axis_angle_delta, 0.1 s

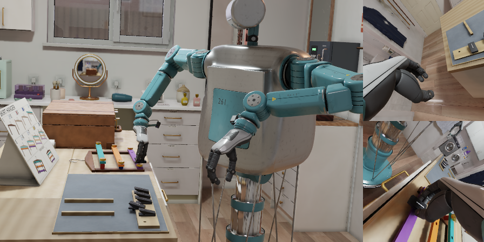R 164 -478 37, 17 -10 -98, 46 89 -2, 18, tips 14 29 124, 24 62 125, 7 63 125. L 420 273 172, 0 1 -100, -100 0 0, 34, tips 15 -22 124, 23 -72 125, 7 -72 125. Base. Camera 1368 1207 530, -64 -75 -15, -77 64 5

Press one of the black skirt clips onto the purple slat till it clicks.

right position: 0.3 -0.3 0.2; rotation: -0.59 0.81 -0.08 0.8; gripper: 0.4; thumb: 0.2 2.0 -0.6; index: -0.1 -0.9 -0.3; middle: -0.1 -1.0 -0.3
left position: 0.0 0.0 0.0; gripper: 3.4; thumb: 0.0 0.0 0.0; index: 0.0 0.0 0.0; middle: 0.0 -0.1 0.0
